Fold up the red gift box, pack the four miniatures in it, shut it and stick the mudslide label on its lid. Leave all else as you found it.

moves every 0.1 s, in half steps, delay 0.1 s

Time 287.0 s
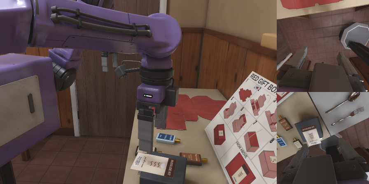C520 R510567356500600500463500407094e439504312 L465568520500600500463500407094e464488440

hold
B500500498
B499500493
B498500485
B497500477
R498500498 L500498498 B497500469
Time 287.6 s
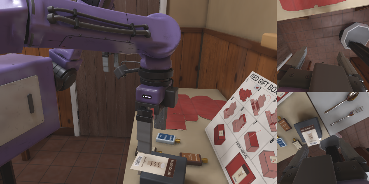C520 R508567353500600500460500408094e435504310 L468568518500600500461500408094e465488438

B496500462
B495500455
L502500498 B494500449
R498498498 B494500443
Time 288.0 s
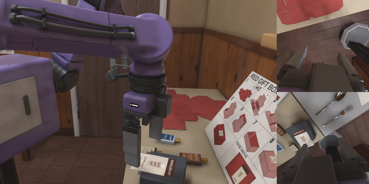C520 R502567341500600500450500413094e424504306 L482568509500600500450500413094e469488429

L500500498 B493500437
B492501431
B491501427
B491501423
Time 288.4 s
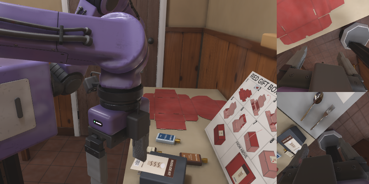C520 R492567324500600500437500422094e411504303 L498568494500600500437500422094e473488418

R498500500 B491501420
L500500498 B491501416
B490501414
B490501413
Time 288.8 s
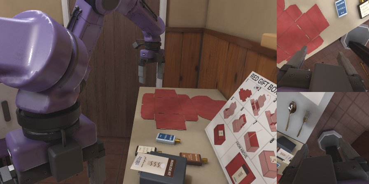C520 R472567305500600500421500439094e388504302 L517568469500600500421500439094e475488400

B490501412
B490501412
B490501412
B490501413
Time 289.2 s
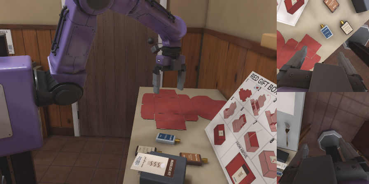C520 R442567287500600500407500463094e358504310 L531568432500600500407500463094e471488376

B490501414
B491501417
B491501421
B492501425
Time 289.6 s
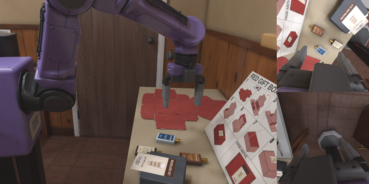C520 R416567280500600500401500484094e342504318 L535568402500600500401500484094e465488362

B492501429
B493501433
L500498502 B493501439
B494501445
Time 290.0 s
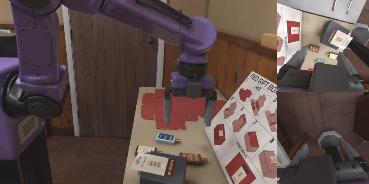C520 R388567279500600500400500507094e323504335 L532568370500600500400500507094e454488346

B494501451
L502500502 B495501457
R502500500 B496500465
B497500472
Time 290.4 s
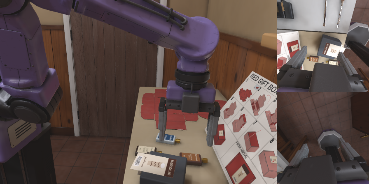C520 R372567281500600500402500521094e315504345 L526568353500600500402500521094e447488340

B498500479
R502500500 B499500486
R502500500 L502500502
B496500500
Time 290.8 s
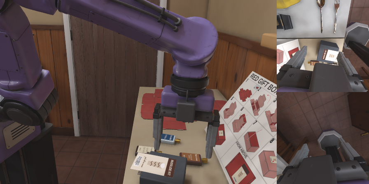C520 R366567283500600500403500526094e313504348 L524568346500600500403500526094e444488338

B489500503
B481500506
B474500510
B466500514
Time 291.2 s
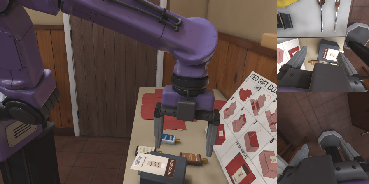C520 R368567287500600500403500526094e316505354 L525568351500600500403500525094e447488345

B459500516
B452499517
B447499518
B441499519
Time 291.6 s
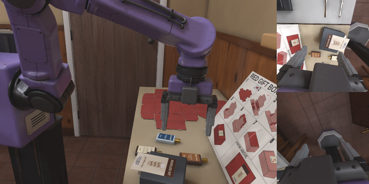C520 R376567301500600500402500522094e321504365 L531568371500600500402500522094e452488360

B436499519
R500498502 L499500504 B432499521
B429498522
B427498524
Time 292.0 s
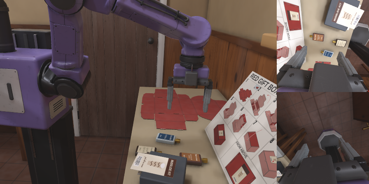C520 R389567330500600500401500516094e331504393 L540568409500600500401500516094e462488397

B425498523
B424498522
L498498500 B424498522
B425498521
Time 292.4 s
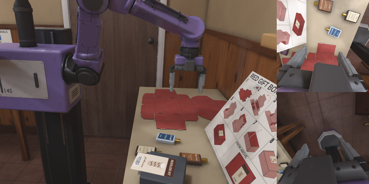C520 R400567357500600500401500510094e338504413 L546568445500600500401500510094e468488424

R500500500 B427498520
B430498520
B434499519
B438499517
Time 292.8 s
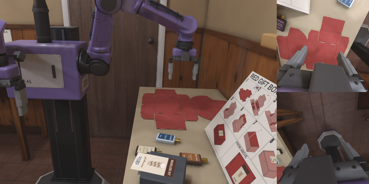C520 R411567392500600500400500503094e345504446 L550568490500600500400500503094e474487467

B443499517
B449499516
B455499513
L499500496 B461499511
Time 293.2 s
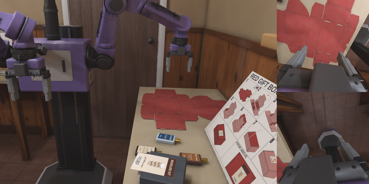C520 R417567416500600500400500498094e348504465 L551568520500600500400500498094e477487492

B469499509
B477500506
R499502496 B484500503
hold
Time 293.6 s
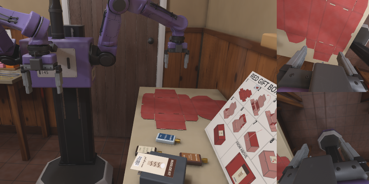C520 R419566428500600500400500496094e350504473 L551568535500600500400500496094e477487503

B498500504
B501500509
B502500516
B504500524
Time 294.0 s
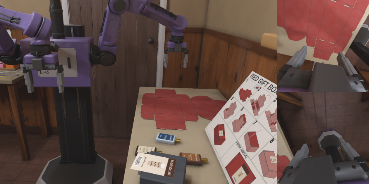C520 R421567429500600500400500494094e351505474 L551568538500600500400500494094e478488506

R502498502 B505500532
L502500502 B505500539
R502500500 B506500545
B507500552
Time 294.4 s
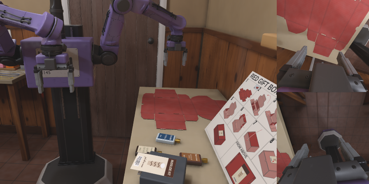C520 R432567430500600500401500485094e360505468 L551568551500600500401500485094e482488513

B509500558
L500500502 B509500564
B510500569
R502500500 B510500574
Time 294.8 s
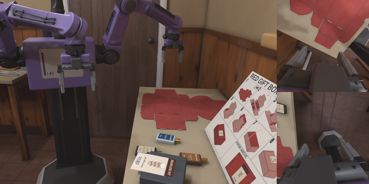C520 R453567434500600500405500469094e375505459 L549568574500600500405500468094e488487526

B511500578
B511501581
B512501585
B512501587
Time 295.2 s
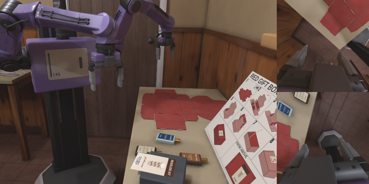C520 R478567445500600500414500448094e397505452 L540568603500600500415500448094e492487542

L498500502 B513501589
B513501589
B513501590
B512501589
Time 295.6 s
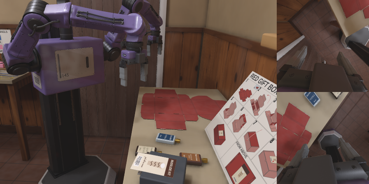C520 R502567464500600500430500429094e423505450 L523568632500600500430500428094e491487561

B512501589
B512501586
B512501584
B511501580
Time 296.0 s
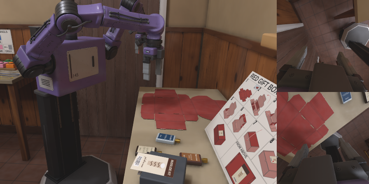C520 R519567485500600500447500415094e441505453 L502568654500600500448500415094e488487575

B511501577
B510501572
B510501567
L502500498 B509500561
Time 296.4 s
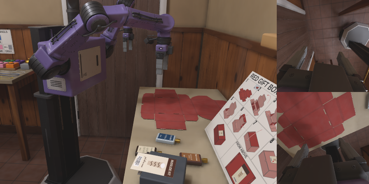C520 R532567512500600500470500405094e466505463 L474568672500600500470500405094e478487593

R498500498 B508500555
B507500549
B506500543
B505500536
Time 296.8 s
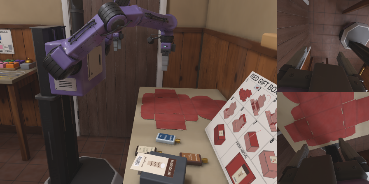C520 R536567529500600500485500401094e478505471 L456568679500600500485500401094e472487602

B504500528
L500498498 B503500520
R500500498 L502498498 B502500513
R501500496
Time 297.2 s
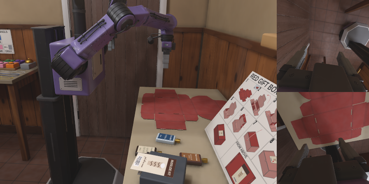C520 R537567538500600500492500400094e483505474 L446568682500600500492500400094e469487605

hold
hold
hold
hold
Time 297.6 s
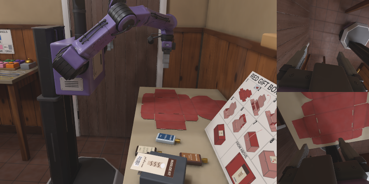C520 R537567539500600500493500400094e484505475 L445568682500600500493500400094e468487605

hold
hold
R506500499499500496500
R515502496496500489500
R529504494493498479500
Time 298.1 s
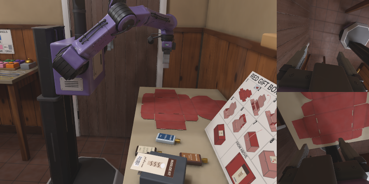C520 R538567539502600499493500400094e483504475 L445568682500600500493500400094e468487605

R543502494489496468500e495496505
R557498494486494457500e495496507
R569492500486492447500e493494509
R580482506485486437500e490492511
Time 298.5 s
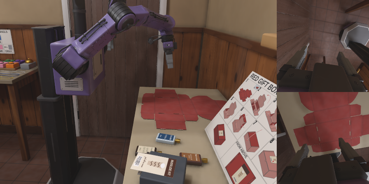C520 R546567538522597493495494400094e483504476 L445568682500600500493500400094e468488605

R588470517486480429500e488490514
R590454534487472421500e487488516 L498500500
R585440555490464416500e485486518
R573426582493452414500e483486520
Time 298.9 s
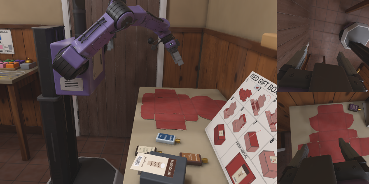C520 R559563541554584491502488401094e481503478 L445568682500600500493500400094e468488605

R555416609497442413500e481486519
R530410626508434418500e480482513 L502500500
R508416623524436433500e480480499
R491430600539442455500e480478483
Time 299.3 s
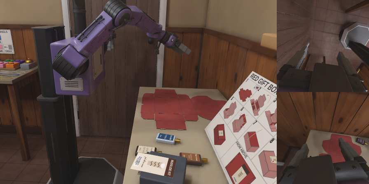C520 R567550557585551511524481405094e479501481 L445568682500600500493500400094e468487605

R484444566552452479500e483478467
R484452538559456501500e487480452
R484456516558456515500e491482436
R478462497551452526500e497488425
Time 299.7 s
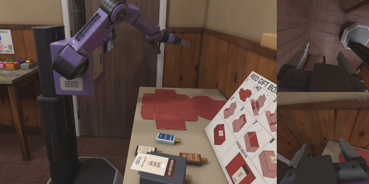C520 R566540568583532545547502412094e476497478 L445568682500600500493500400094e468488605

R471478477541450534500e498494415
R460500458528450545500
R451526436514456555500e497504411
R444550415501462563500e495508412
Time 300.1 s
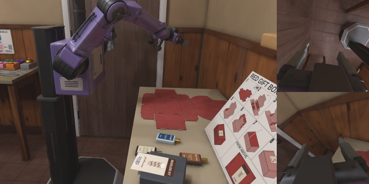C520 R561537565562532571565530430094e475496466 L445568682500600500493500400094e468487605

R443570392488472567500e493510414
R442586370476482569500e490512418
R445598350463492569500e487514421
R448604333455504568500e487516425
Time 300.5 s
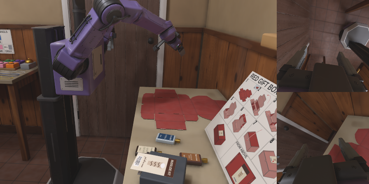C520 R552547549536553577561549438094e474497452 L445568682500600500493500400094e468487605

R452602319450514565500e486518429
R457598310445522561500e486520433
R460590308441528554500e485522439
R466582309441532546500e486522447
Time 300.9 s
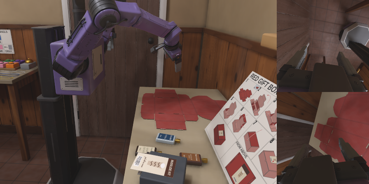C520 R544563521517580558539548422094e472500440 L445568682500600500493500400094e468487605

R469570315442534538500e485520451
R473558326445534532500e486518457
R475546339448534525500e487518462
R479536355453532519500e489516468
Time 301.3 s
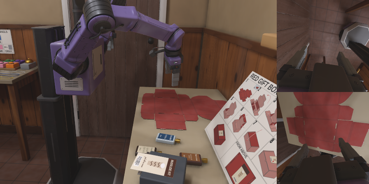C520 R539575490505596526513525404094e468504430 L445568682500600500493500400094e468487605

R482526376457528514500e490514474
R487520397464524511500e491512480
R490514420473520508500e494510485
R492508442481514505500e496506489
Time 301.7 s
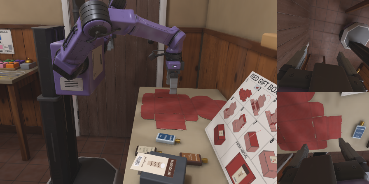C520 R537579472501600505498505400094e467506426 L445568682500600500493500400094e468488605

R495504465488508502500e497504493
hold
hold
hold
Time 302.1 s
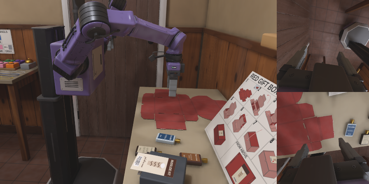C520 R536579468500600500494500400094e466506425 L445568682500600500493500400094e468488605

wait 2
L503502496498502500500
L507506493496504501500
L516512488491506503500
L525518483489508506500e506502503
